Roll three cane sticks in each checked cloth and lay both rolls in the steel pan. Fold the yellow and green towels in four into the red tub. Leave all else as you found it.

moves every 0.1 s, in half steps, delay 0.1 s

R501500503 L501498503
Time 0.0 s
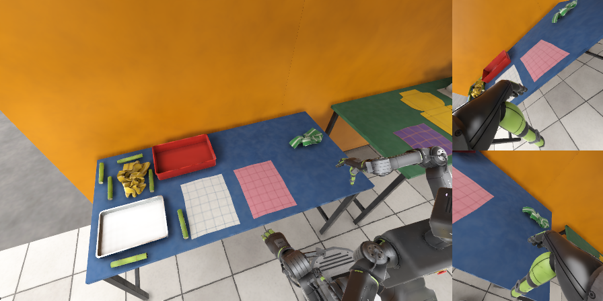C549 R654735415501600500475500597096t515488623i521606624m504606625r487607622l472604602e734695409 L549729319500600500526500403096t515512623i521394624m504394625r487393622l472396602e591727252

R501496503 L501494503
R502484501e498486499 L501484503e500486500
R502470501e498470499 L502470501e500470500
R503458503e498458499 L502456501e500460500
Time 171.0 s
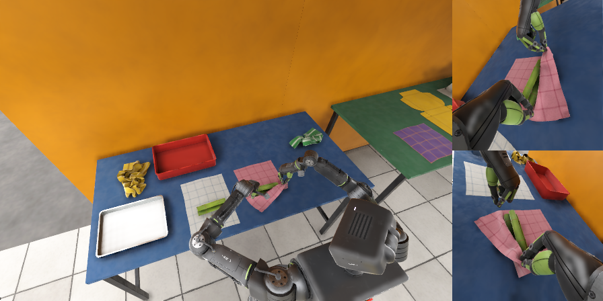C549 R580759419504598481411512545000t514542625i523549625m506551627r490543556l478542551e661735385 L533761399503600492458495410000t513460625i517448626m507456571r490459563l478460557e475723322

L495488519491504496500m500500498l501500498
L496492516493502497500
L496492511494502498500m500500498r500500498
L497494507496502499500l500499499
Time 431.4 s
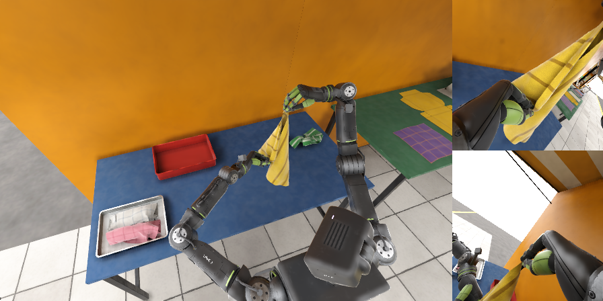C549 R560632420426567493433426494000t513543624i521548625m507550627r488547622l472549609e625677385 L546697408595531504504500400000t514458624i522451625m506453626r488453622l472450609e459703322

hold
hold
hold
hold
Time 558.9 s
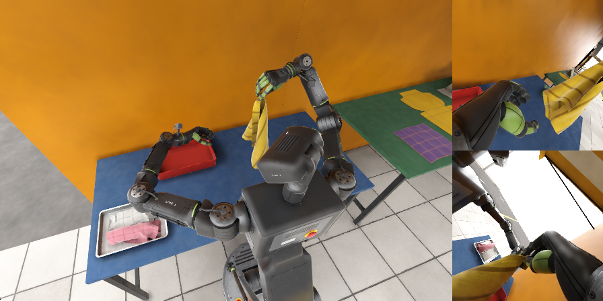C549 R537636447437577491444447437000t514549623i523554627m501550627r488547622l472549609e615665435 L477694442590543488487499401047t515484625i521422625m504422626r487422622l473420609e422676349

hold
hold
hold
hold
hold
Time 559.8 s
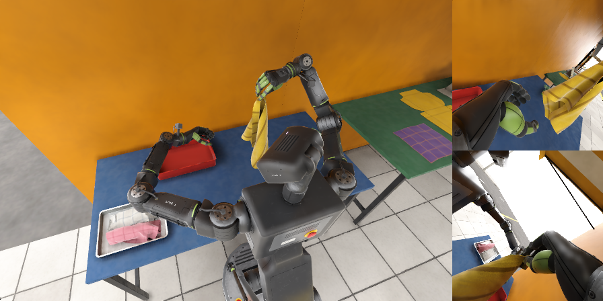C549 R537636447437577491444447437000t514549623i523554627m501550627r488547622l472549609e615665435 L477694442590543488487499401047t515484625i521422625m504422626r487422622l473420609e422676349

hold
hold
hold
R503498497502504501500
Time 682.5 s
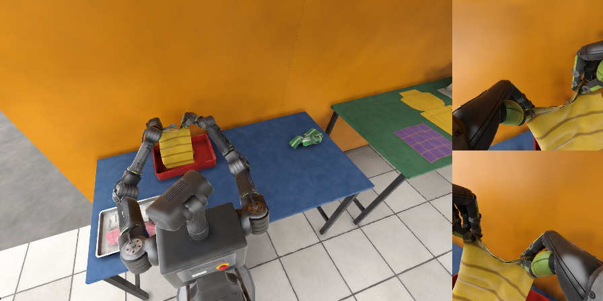C549 R434717496443581515462458582000t516539624i522552626m507550626r488543620l472549609e515719414 L402710479496590544538542418000t515462625i522450625m504448627r488453622l472451609e386712375

R502498507501500503500 L502498507
R500496500 L502496501502500501500
hold
hold
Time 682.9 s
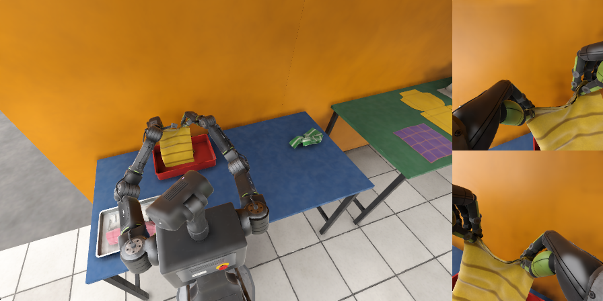C549 R434717497442580515462457582000t516539624i522552626m507550626r488543620l472549609e514718414 L403710480496589545538543418000t515462625i522450625m504448627r488453622l472451609e386712375

hold
R501498496
L499498497
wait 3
R508490475499506497500 L501496486498506499500
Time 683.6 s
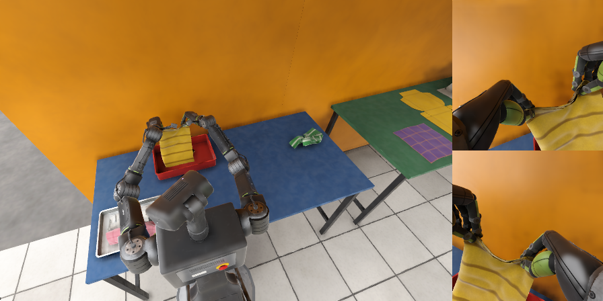C549 R434717497442580515462457582000t516539624i522552626m507550626r488543620l472549609e514718414 L402710480496589545538543418000t515462625i522450625m504448627r488453622l472451609e386712375

R514484454500510496500 L503494475497512497500
R516482448500514496500 L504494474498514495500
R513484456498514495500 L504494478498514495500
R509490465498512495500 L502494484498514495500
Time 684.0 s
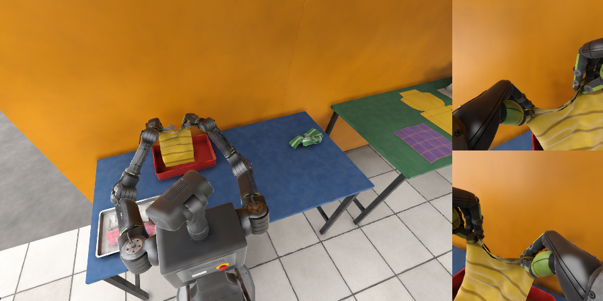C549 R437714489445581520468458585000t516539624i522552626m507550626r488543620l472549609e519723414 L403710476502590544532541415000t515462625i522450625m504448627r488453622l472451609e383713373

R507494471498512495500e508500501 L501496487498514495500
R505496476498514495500 L499498491497514497500
R505494483498514495500 L497496492497514497500
R501496486498512495500 L498496495498514495500
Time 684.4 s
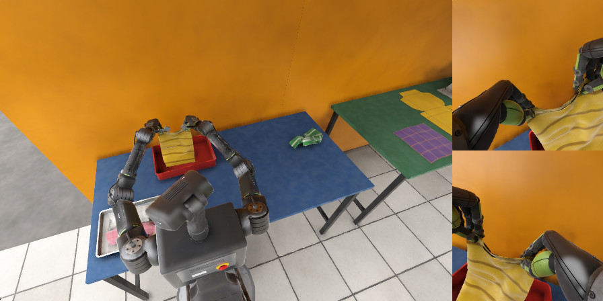C549 R438714483452584524476461589000t516539625i522552626m507550626r488543620l472549609e521724413 L403709474510591541523538410000t515462625i522450625m504448627r488453622l472451609e380714371

R499496491498512495500 L497498497500512496500
R498502499 L496504500
R495508509501500498500 L492508503502500501500
R490514515502496501500 L490512509502496501500
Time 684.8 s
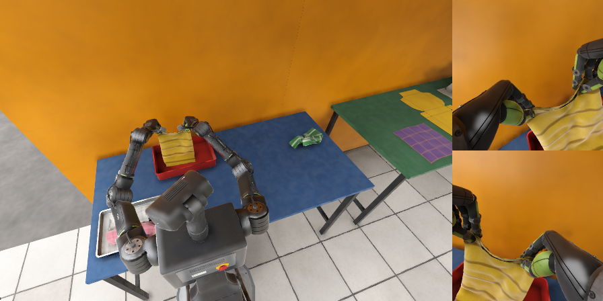C549 R438714483455585526480462591000t516539624i522552626m507550626r488543620l472549609e519724413 L402710474514590540519538409000t515462625i522450625m504448627r488453622l472451609e379714370

R486516518504496501500 L488516515503494499500
R482516523504496500500 L486518518505496498500
R481514527508494497500 L484520519508496497500
R481510527510494495500 L483522521510494495500
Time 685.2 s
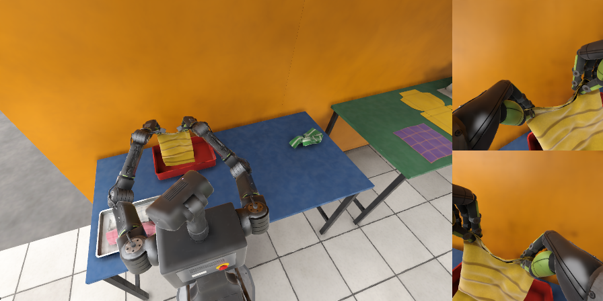C549 R434718489455585527476459588000t516539624i522552626m507550626r488543620l472549609e516723413 L399715479514589544523541411000t515462625i522450625m504448627r488453622l472451609e380717370

R481512527510496495500 L485522522510494495500
R485514527508496497500 L488520519508496497500
R489518524507498498500 L489522517507498498500
R490518520508498501500 L489522517506498500500
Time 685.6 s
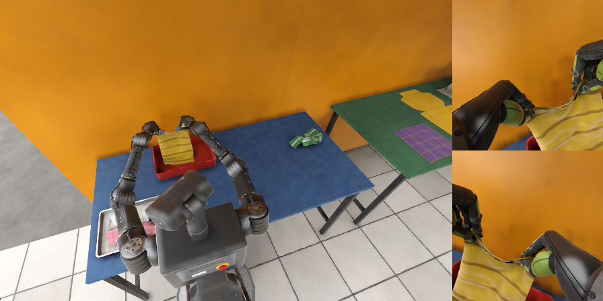C549 R430722496456584531472455585000t516539624i522552626m507550626r488543620l472549609e512721413 L395720484515585550526545415000t515462625i522450625m504448627r488453622l472451609e381720370

R491520518508498501500 L490524515506498500500
R492522514506498500500 L494524515508498501500
R493522512506500500500 L495524513508498501500
R495522513506500500500 L496522511506498500500
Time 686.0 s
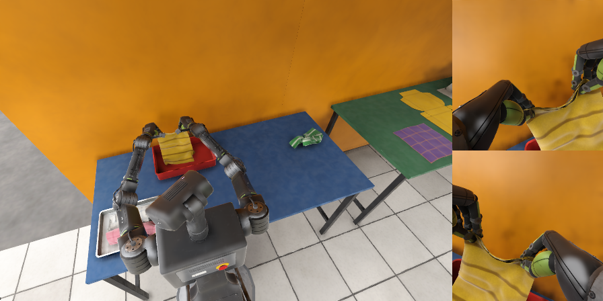C549 R428726499455583534471451582000t516539624i522552626m507550626r488543620l472549609e510722412 L393725487513583554527549417000t515462625i522450625m504448627r488453622l472451609e382723370

R496524511 L496524511504500500500
R495524509504502501500 L496524511
R495522507504502501500 L496524509504500501500
R497522507504500501500 L497522507504500500500
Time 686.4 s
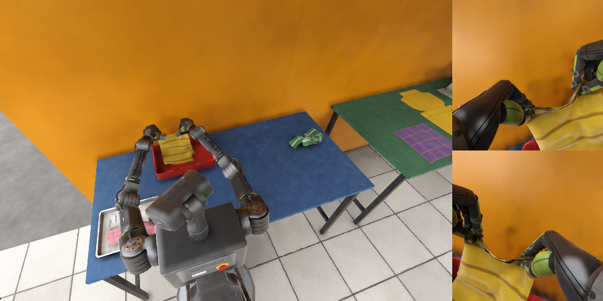C549 R427732502455582537472448581000t516539625i522552626m507550626r488543620l472549609e507723411 L392731490513582556528551419000t515462625i522450625m504448627r488453622l472451609e384725370

R500522506504500501500 L498524506504500500500
R499524504504500501500 L498524506504500501500
R499522502504500501500 L499522504504500501500
R500514500 L501510503
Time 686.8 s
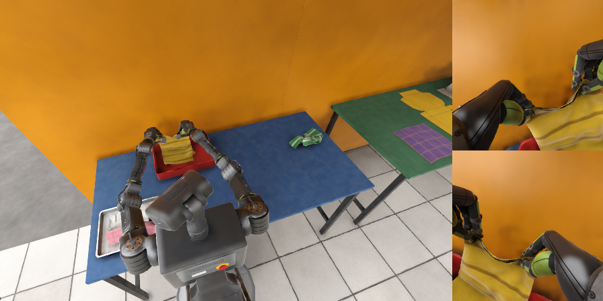C549 R426737504454580539472446579000t516539625i522552626m507550626r488543620l472549609e506724411 L391737492513580559527554420000t515462625i522450625m504448627r488453622l472451609e386727370

L501502498
hold
R503496497
hold
hold
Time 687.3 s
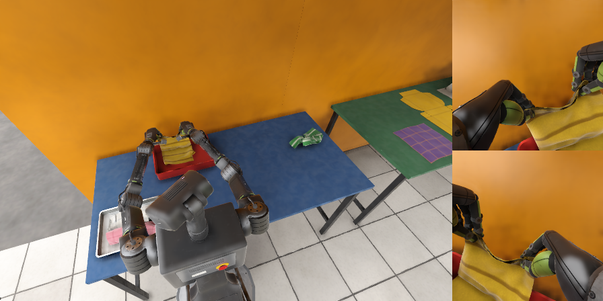C549 R426739504454580539472446579000t516539625i522552626m507550626r488543620l472549609e505725410 L391738493513580559527555421000t515462625i522450625m504448627r488453622l472451609e386728370

hold
R503496497
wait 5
R504500491498502499500 L505500493498502499500
R506504485497502497500 L507504488496502499500
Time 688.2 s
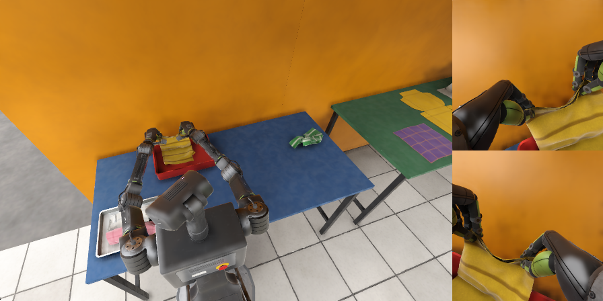C549 R426739504455580539472446580000t516539625i522552626m507550626r488543620l472549609e506726410 L391738492514580559527554420000t515462625i522450625m504448627r488453622l472451609e386728370

R507508481496502499500 L507510483496502499500e490502494
R508512480496502499500 L507514481496502499500
R509518478496502499500 L508516480494502498500
R509518476496502499500 L509518478495502496500
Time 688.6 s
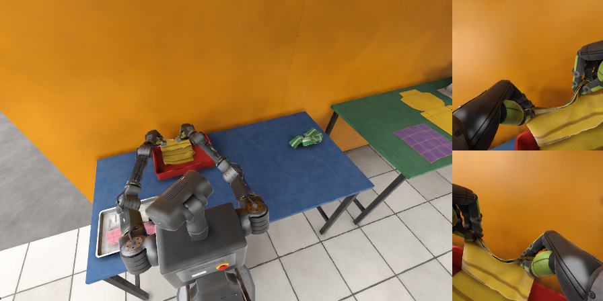C549 R427742501457582538473448581000t516539625i522552626m507550626r488543620l472549609e507729409 L392741489515581556527552419000t515462625i522450625m504448627r488453622l472451609e384729368

R509522471493502497500 L510522474495502496500
R510528469491502496500 L511530472493502497500
R510534468491502496500e516522491 L510534469491502496500
R514540465493502497500e519526490 L511540466491504496500
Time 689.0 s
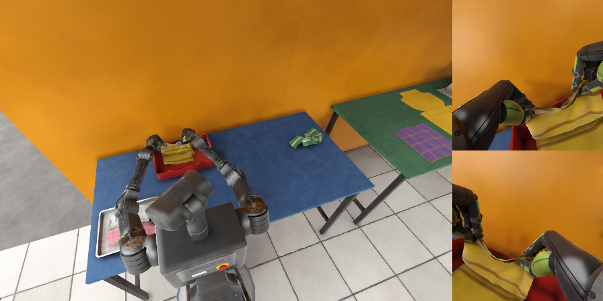C549 R429749494459585533473454585000t516539624i522552626m507550626r488543620l472549609e512736407 L394748483518584551527546415000t515462625i522450625m504448627r488453622l472451609e381734364

R514540465493502497500e518528488 L511540466493504497500
R511538466491502496500e511524487 L510540468491502496500
R510534469491502496500e508520490 L510538469491502496500
R511532472491502496500 L508534473491502496500
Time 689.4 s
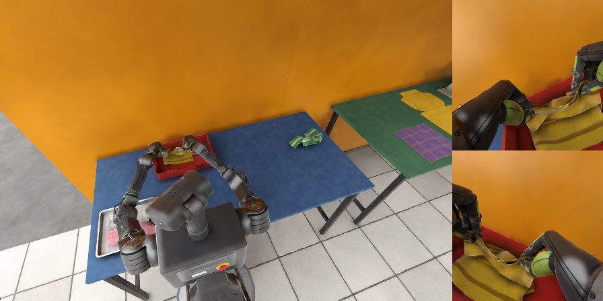C549 R432757487462588529473459587000t516539624i522552626m507550626r488543620l472549609e515740405 L396756477521586546526540412000t515462625i522450626m504448627r488453622l472451609e380738360

R510532474491500496500 L509532476490500498500
R508530475491500496500 L509530476492500499500
R507526477491500496500 L509526478493502497500
R507522481493502497500 L505524481491502496500
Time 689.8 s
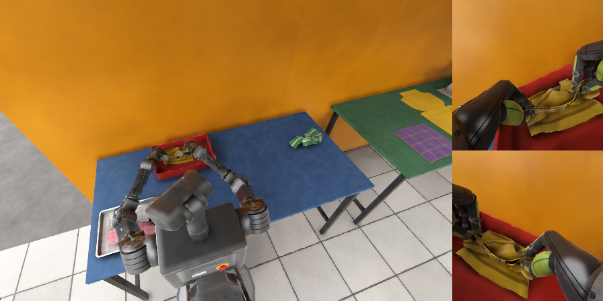C549 R433764482464591523473466590000t516539624i522552626m507550626r488543620l472549609e517744403 L398764471523589540527534410000t515462625i522450626m504448627r488453622l472451609e379741356

R506518485494502498500 L506518485493502497500
R506516485494500498500 L505514487494500498500
R505514487494500500500 L504512489496500500500
R504510489 L504512489496500500500
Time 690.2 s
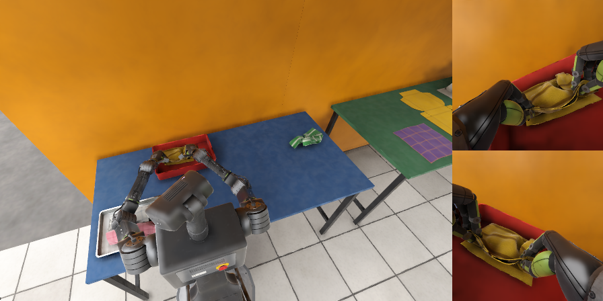C549 R435769478466592518473472592000t516539624i522552626m507550626r488543620l472549609e518747401 L399769468525590535526529408000t515462625i522450626m504448627r488453622l472451609e378743355

R503508493496502499500 L504510491496500499500
R502506494496502499500 L500506494496502499500
R501502496 L499502497
L501500498498500499500
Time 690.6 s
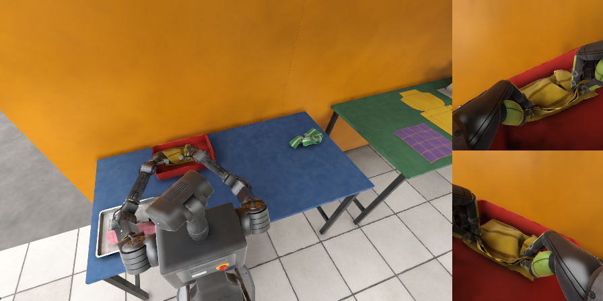C549 R435771477466593517474474593000t516539624i522552626m507550626r488543620l472549609e518747401 L399770467526591533526526407000t515462625i522450626m504448627r488453622l472451609e378743354

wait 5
L503498499
hold
hold
hold
Rt503531484i497480491m498492495r500502501l500502501 Lt502482494i498508497m500505497r499497501l499497501
Rt501512494i498497498m498504498r500508501l498510502 Lt501496497i499495500m500494498r499492500l498489502
